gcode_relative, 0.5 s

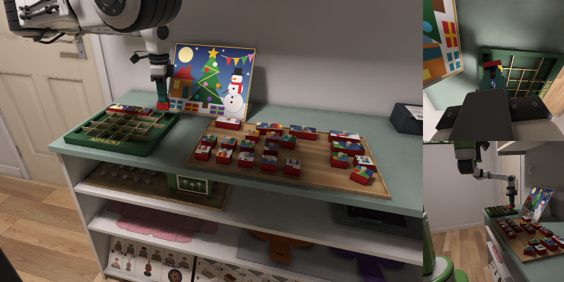R 718 172 106, 0 0 -100, -97 -26 0, 12. Base. Camera -86 -238 467, 82 23 -52, 27 -96 0

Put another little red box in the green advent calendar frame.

G91 G1 X10.1 Y35.2 Z-8.2 A-0.3 B-0.1 C-13.0 S0.0
